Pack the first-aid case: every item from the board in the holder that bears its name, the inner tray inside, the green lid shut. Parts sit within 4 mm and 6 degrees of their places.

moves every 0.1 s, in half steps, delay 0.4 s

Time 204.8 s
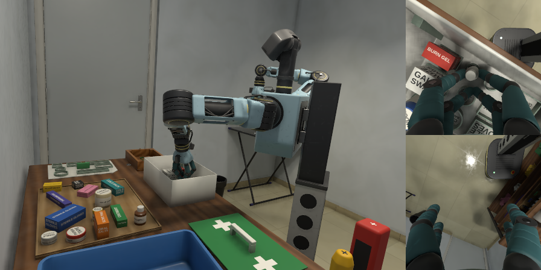C511 R579527621500600500453500412112t519434631i519566631m481566631r481434631e651483596 L486600519511597522589501454016t519514630i519482631m481494631r481505631e482517436

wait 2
L502502499
L502506499
L502508499
L501510496
L500500498
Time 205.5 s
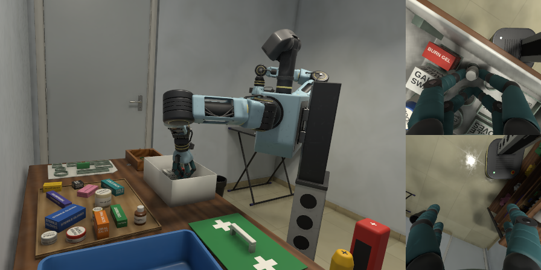C511 R579527621500600500453500412112t519434631i519566631m481566631r481434631e651483596 L486600519511597522589501454016t519514630i519482631m481494631r481505631e482517436

L501498496
hold
hold
hold
hold
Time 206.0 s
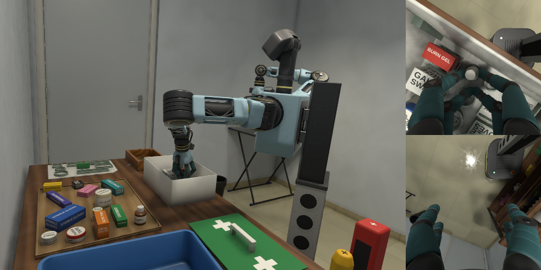C511 R579527621500600500453500412112t519434631i519566631m481566631r481434631e651483596 L486600519511597522589501454016t519514630i519482631m481494631r481505631e482518436

L502494499
L502488499
hold
L500492498
hold
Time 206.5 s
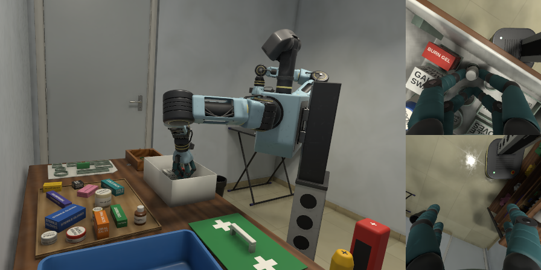C511 R579527621500600500453500412112t519434631i519566631m481566631r481434631e651483596 L486600519511597522589501454016t519514630i519482631m481494631r481505631e482518436

hold
hold
hold
L500500498
L499502496
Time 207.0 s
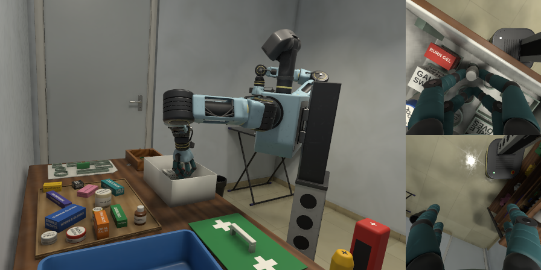C511 R579527621500600500453500412112t519434631i519566631m481566631r481434631e651483596 L486598519511597522589500454016t519514630i519482631m481494631r481505631e483517436

L499506496
L499508496
L500510498
L502512499
L502514499
L500498498
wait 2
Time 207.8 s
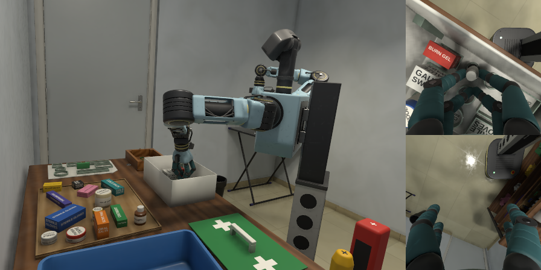C511 R579527621500600500453500412112t519434631i519566631m481566631r481434631e651483596 L486600519511597522589501454016t519514630i519482631m481494631r481505631e483518436

hold
hold
hold
hold
L501504496
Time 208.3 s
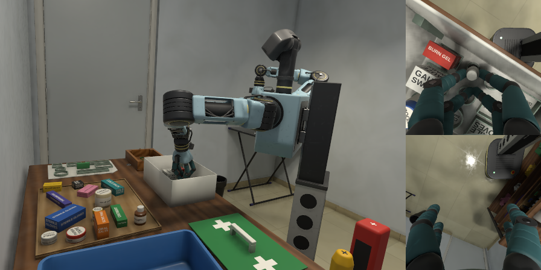C511 R579527621500600500453500412112t519434631i519566631m481566631r481434631e650483596 L486600519511597522589501454016t519515630i519483630m481494631r481505631e483518436

L501506496
L501510496
L500512498
L500498498
L501498496
hold
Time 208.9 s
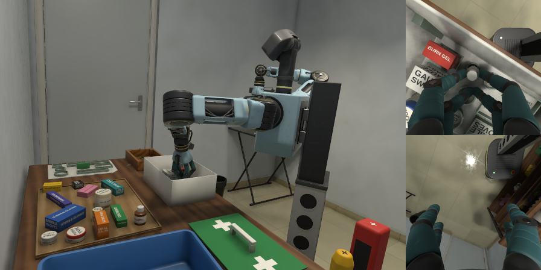C511 R579527621500600500453500412112t519434631i519566631m481566631r481434631e651483596 L486600519511597522589501454016t519515630i519483630m481494631r481505631e483518436

hold
hold
hold
L500494498
L500490498
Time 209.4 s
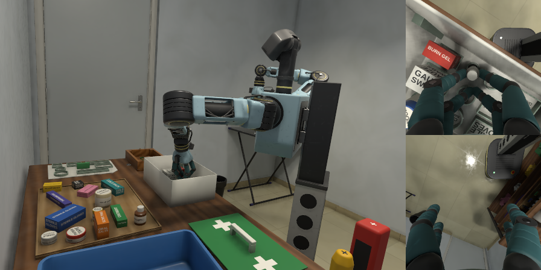C511 R579528621500600500453500412112t519434631i519566631m481566631r481434631e650483596 L486600519511597522589501454016t519515630i519483630m481494631r481505631e483518436

L500490498
hold
hold
hold
L502498500
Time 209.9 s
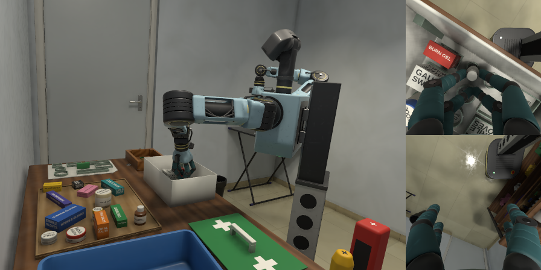C511 R579527621500600500453500412112t519434631i519566631m481566631r481434631e651483596 L486599519511597522589501454016t519515630i519483630m481494631r481505631e483518435

L503500503
L503502505502500499500
L503506505
L502508500
L500510498500500500500
L500512498
L502512499
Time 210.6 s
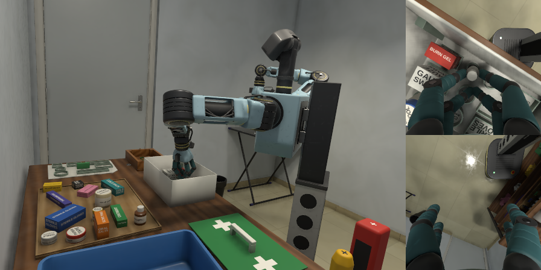C511 R579527621500600500453500412112t519434631i519566631m481566631r481434631e651483596 L486599519511597522589500454016t519515630i519483630m481494631r481505631e483518436

L502512499
L502510499
L500508498
hold
L500498498
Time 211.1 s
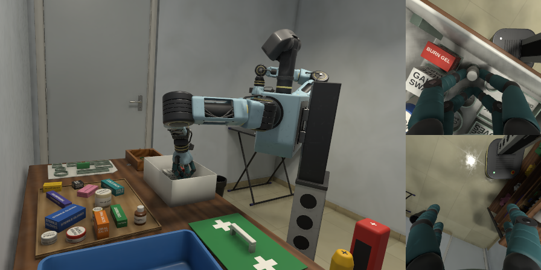C511 R579527621500600500453500412112t519434631i519566631m481566631r481434631e651483596 L486601519511597522589500454016t519515630i519483630m481494631r481505631e482519436

hold
hold
hold
hold
hold
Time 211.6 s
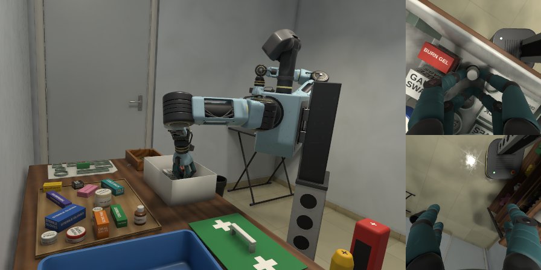C511 R579528621500600500453500412112t519434631i519566631m481566631r481434631e651483596 L486602520511597522589500454016t519515630i519483630m481495631r481505631e482519437

L501500496t500492497i500514495m500514493r500485492
Lt500499499i500502499m500503499r500497499
Lt500502500i500498500m500498500r500502500
Lt500504500i500496500m500496500r500504500
L499500498t500507500i500494500m500489500r500509499
Lt500507500i500493500m500483500r500513499
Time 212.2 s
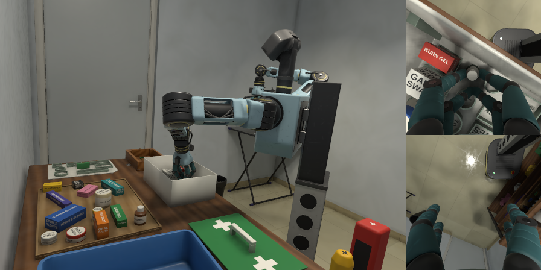C511 R579527621500600500453500412112t519434631i519566631m481566631r481434631e651483596 L486602520511597522589500454016t519515630i519482630m481495631r481505631e482519437

Lt500503500i500497500m500481500
Lt500499500i500502500m500482500
L500494498m500488500
L502478499t500499501m500498501
L502462499m500505501
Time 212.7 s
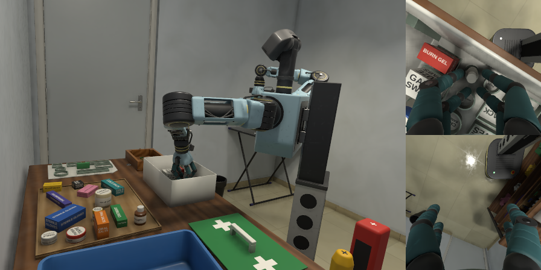C511 R579527621500600500453500412112t519434631i519566631m481566631r481434631e651483596 L486602519511597522589500454031t519523630i519476631m481486630r481516631e482519436

L502448499
L499434498m500505500
L497418493
L492402490t500505500i500495501m500496500r500506501
L488390483498498500500
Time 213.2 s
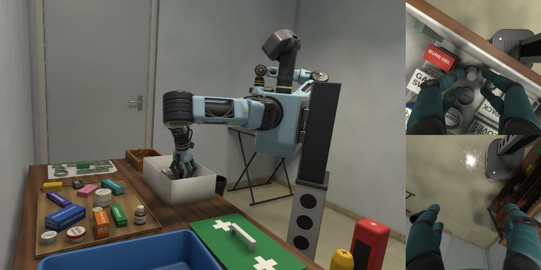C511 R579527621500600500453500412112t519434631i519566631m481566631r481434631e651483596 L486598519511597522589500454027t519521631i519478631m481475631r481521631e483518436

L476396464496494499500r500505500e521468462
L451426429494486499500i500498500e531484446
L427458397490478498500e541498429
L412484375488472497500e545510428
L408496368486468497500
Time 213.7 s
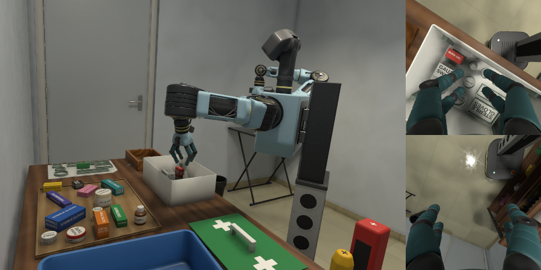C511 R579527621500600500453500412112t519434631i519566631m481566631r481434631e651483596 L484578517511597522589501454034t519525631i519475631m481475631r481525631e485512431

L406504367484464498500
L406510367484460500500
L406514367483458502500
L406518367483458502500
L406522367483458502500
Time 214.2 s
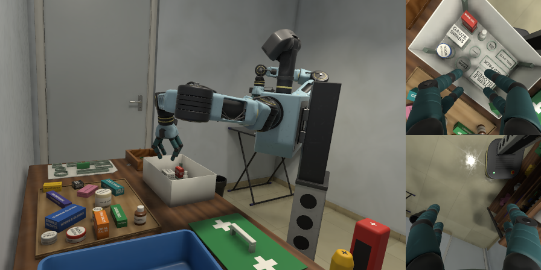C511 R579527621500600500453500412112t519434631i519566631m481566631r481434631e651483596 L468570495509598518596497471036t519526631i519474631m481474631r481526631e494512416

L406526367483460502500
L408532368485462505500
L413538373486464505500
L418542382488468506500e489500514
L429546397488474506500e481498518
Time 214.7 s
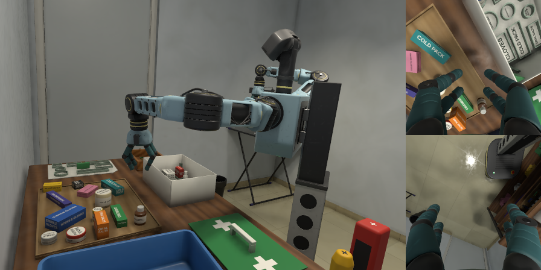C511 R579527621500600500453500412112t519434631i519566631m481566631r481434631e651483596 L447574466505599510600495502036t519526631i519474631m481474631r481527631e500516409

L441548417490480506500
L459550437493486504500
L476546462
L490538483497496503500
L497524493
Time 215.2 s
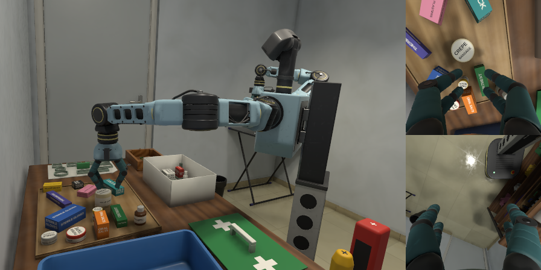C511 R579527620500600500453500412112t519434631i519566631m481566631r481434631e651482596 L429583441502600503597497526036t519526631i519474631m481474631r481527631e498516411

hold
hold
hold
L504516501
L506532501
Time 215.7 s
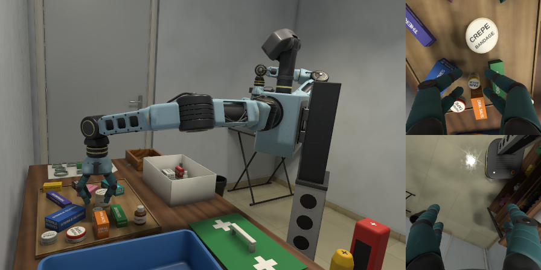C511 R579527621500600500453500412112t519434631i519566631m481566631r481434631e651482596 L424591435501600500595499531036t519526631i519474631m481474631r481527631e495518414

L506538501
L504532499t500493500i500506500m500506500r500494500
L502518499t500497500i500503500m500503500r500498500
L502508500t500493498i500511497m500511497r500490498
Lt500494500i500505500m500505500r500495500
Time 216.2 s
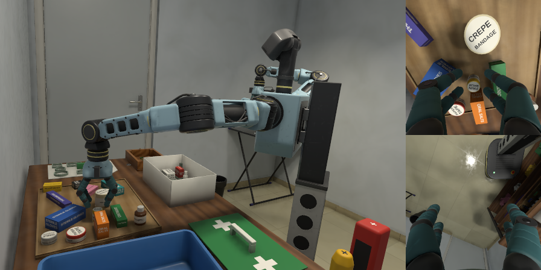C511 R579527621500600500453500412112t519434631i519566631m481566631r481434631e651482596 L425595435500600500595500531036t519526631i519474631m481474631r481527631e495518414

Lt500495500i500504500m500504500
Lt500497501i500502501m500498501r500502501
Lt500499500i500501500m500502500r500498500
Lt500494497i500510496m500512496r500488496
Lt500488495i500518492m500521492r500479492
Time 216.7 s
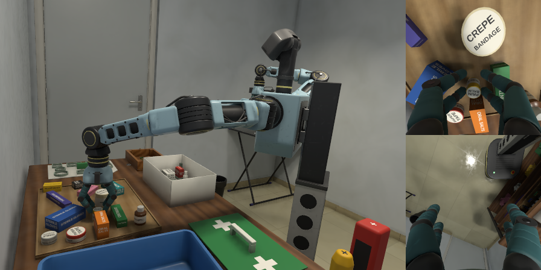C511 R579527621500600500453500412112t519434631i519566631m481566631r481434631e651482596 L425598435500600500595500531020t519518631i519482630m481480631r481521631e495520414

Lt500486493i500521490m500524489r500475489
L502498499t500491496i500515493r500476490
Lt500498499i500505498m500519492r500480492
Lt500504502i500495503m500509497r500490497
Lt500508503i500489504m500503499r500496499
hold
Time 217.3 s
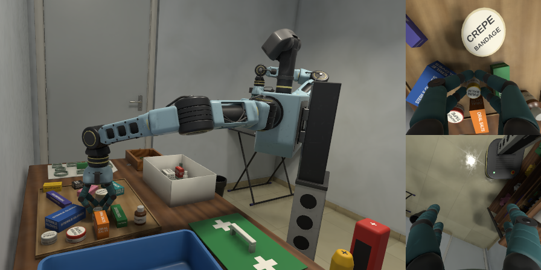C511 R579527621500600500453500412112t519434631i519566631m481566631r481434631e651482596 L425598435500600500595500531000t519508627i519495626m481481631r481520631e495520414

Lt500499500i500500499m500512496r500488496
Lt500490496i500513494m500521492r500479492
Lt500488495i500517492m500524490r500476490
Lt500492496i500513494
Lt500498499i500505498m500520492r500481492
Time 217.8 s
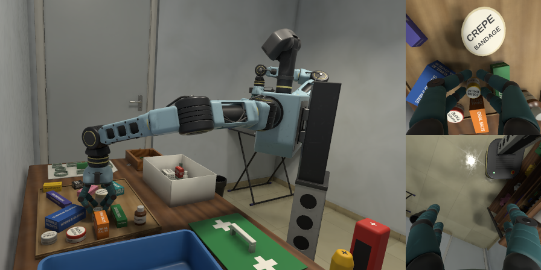C511 R579527621500600500453500412112t519434631i519566631m481566631r481434631e651482596 L425598435500600500595500531009t519514629i519488629m481480631r481520631e495520414

Lt500505502i500494503m500510497r500491497
Lt500509503i500488504m500504499r500497499
Li500489504
Lt500499500i500500499m500512496r500488496
Lt500490496i500513494m500521492r500479492
Lt500487495i500518492m500524490r500476490
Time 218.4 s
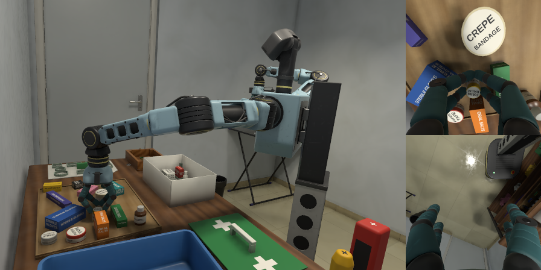C511 R579527621500600500453500412112t519434631i519566631m481566631r481434631e651482596 L425598435500600500595500531000t519508627i519495626m481481630r481520631e495520414

Lt500491496
Lt500498499i500504498m500519492r500480492
Lt500505502i500494503m500509497r500490497
Lt500509503i500488504m500503499r500496499
Li500489504
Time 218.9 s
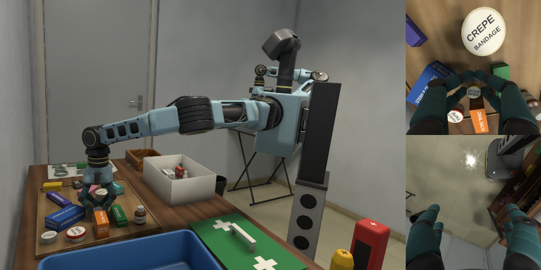C511 R579527621500600500453500412112t519434631i519566631m481566631r481434631e651482596 L425598435500600500595500531000t519507627i519495625m481481631r481520631e495520414

Lt500499500i500501500m500512496r500488496
Lt500490496i500513494m500521492r500479492
Lt500487495i500518492m500524490r500476490
Lt500491496i500513494
Lt500498499i500504498m500519492r500480492
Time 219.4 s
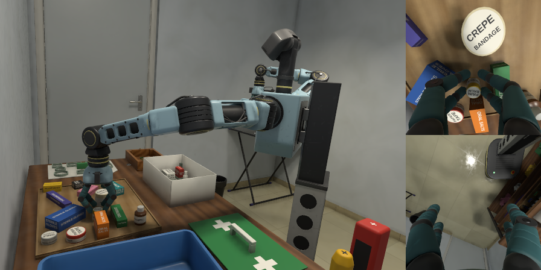C511 R579527621500600500453500412112t519434631i519566631m481566631r481434631e651482596 L425598435500600500595500531012t519515630i519486629m481480631r481521631e495520414

Lt500505502i500494503m500509497r500490497
Lt500509503i500488504m500503499r500497499
Li500489504
Lt500499500i500500499m500512496r500488496
Lt500490496i500513494m500521492r500479492
Lt500487495i500518492m500524490r500476490
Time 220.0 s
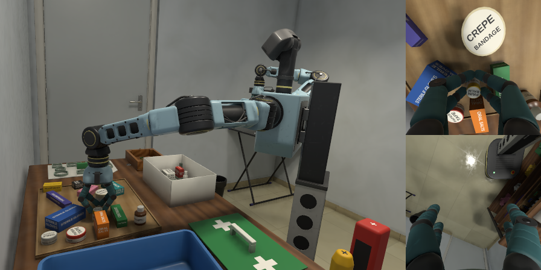C511 R579527621500600500453500412112t519434631i519566631m481566631r481434631e651482596 L425598435500600500595500531000t519510628i519494626m481480631r481520631e495520414

Lt500491496
Lt500498499i500504498m500519492r500480492
Lt500505502i500494503m500509497r500490497
Lt500509503i500488504m500503499r500497499
Li500489504
